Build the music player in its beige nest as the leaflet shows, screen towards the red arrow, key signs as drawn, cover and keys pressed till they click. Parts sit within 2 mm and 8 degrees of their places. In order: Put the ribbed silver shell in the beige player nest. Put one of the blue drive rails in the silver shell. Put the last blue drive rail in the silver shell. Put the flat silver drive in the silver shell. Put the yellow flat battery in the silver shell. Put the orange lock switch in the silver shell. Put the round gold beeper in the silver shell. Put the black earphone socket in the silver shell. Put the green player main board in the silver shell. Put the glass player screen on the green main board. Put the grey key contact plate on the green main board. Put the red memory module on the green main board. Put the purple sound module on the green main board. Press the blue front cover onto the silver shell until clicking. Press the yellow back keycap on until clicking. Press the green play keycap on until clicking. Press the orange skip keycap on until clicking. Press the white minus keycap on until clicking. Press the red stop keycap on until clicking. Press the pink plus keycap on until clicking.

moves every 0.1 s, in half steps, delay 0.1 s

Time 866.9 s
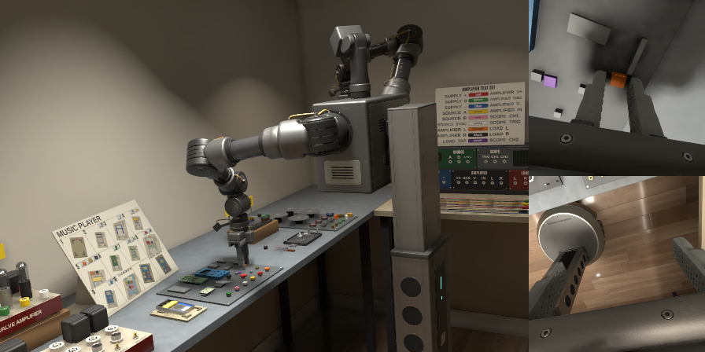C509 R584550809500600500555500583110e644470788 L466654707500600500541500591024e446550661

hold
hold
hold
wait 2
L500490500
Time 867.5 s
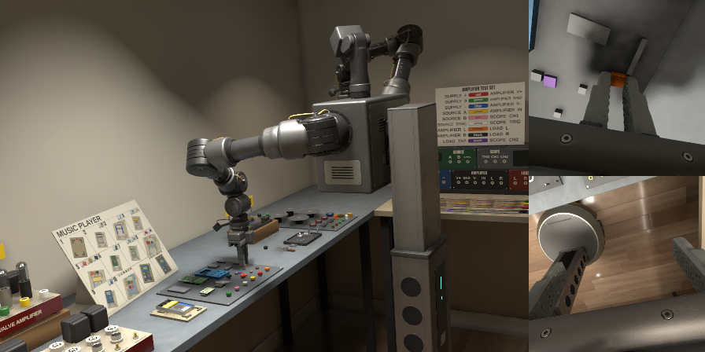C509 R584550809500600500555500583110e644470788 L466654707500600500541500591015e446550661

L499480498
L492468488
L484464472500502500500
L466464446e479464447
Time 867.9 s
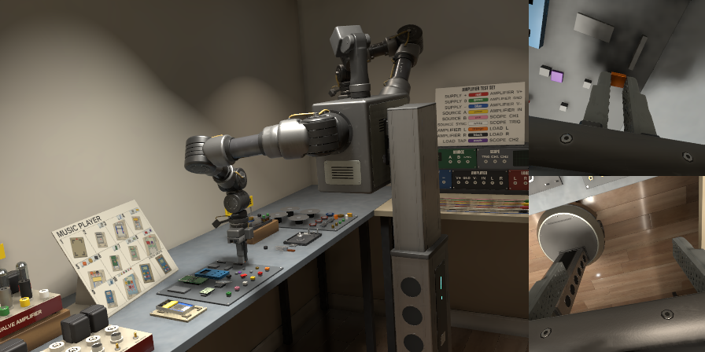C509 R584550809500600500555500583110e644470788 L465650706500600500541500591015e445548660

L451472419500504500500e474464417
L435484394500504500500e472470389
L428494380500506500500
L423500373
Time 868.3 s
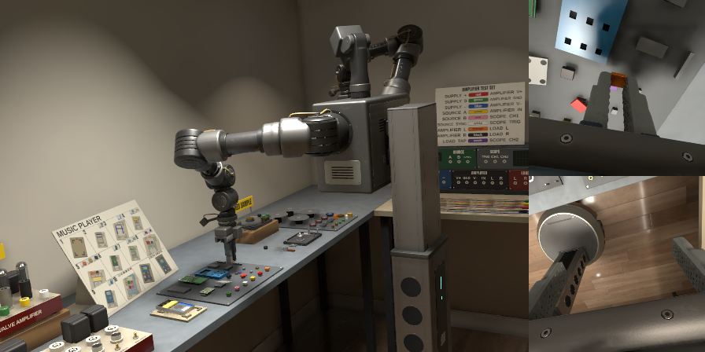C509 R584550809500600500555500583110e644470788 L455645690500600500543500590015e440541645

L423500376500504500500
L423500376499504498500e505506370
L424500375497506499500e512504377
L423500373498506501500e520506381
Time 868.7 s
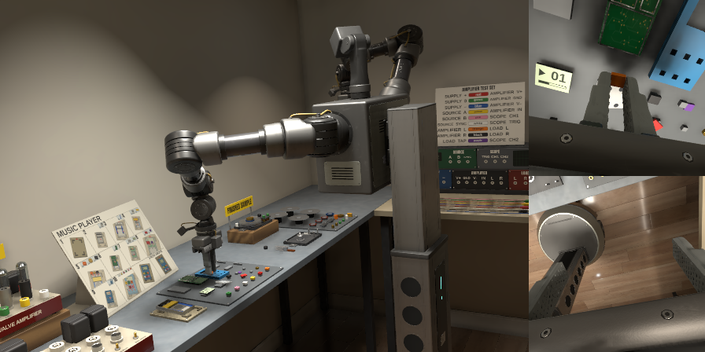C509 R584549809500600500555500583110e644470788 L438645662501600500546500589015e439540613

L423502376e525508392
L423500376500504500500
L424502375500504500500
L432508389500504500500
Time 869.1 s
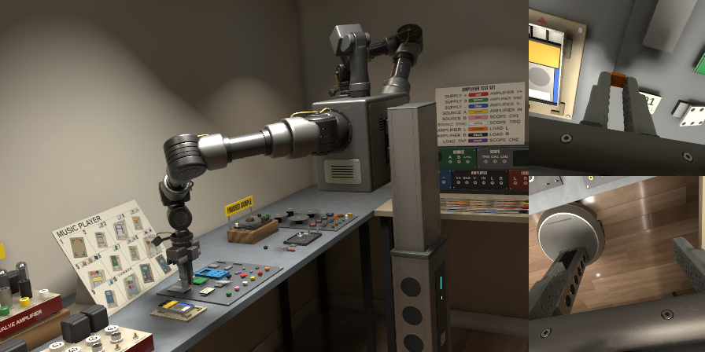C509 R584549809500600500555500583110e644470788 L424646641500600500549500587015e443541597

L440512406498504501500
L454518427498504501500
L470520451501504502500
L485516474
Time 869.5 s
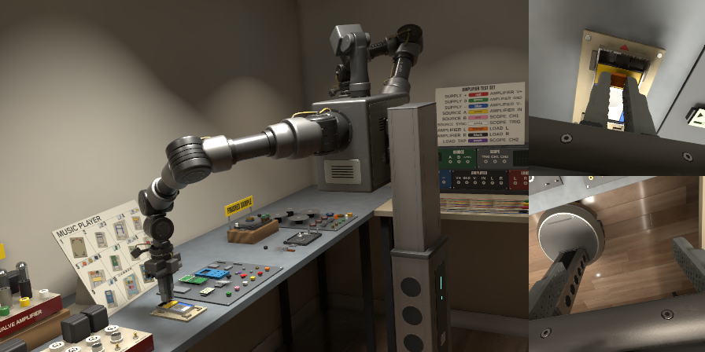C509 R584550809500600500555500583110e644470788 L413648623501600500551500586015e446542588

L493510490
hold
hold
hold
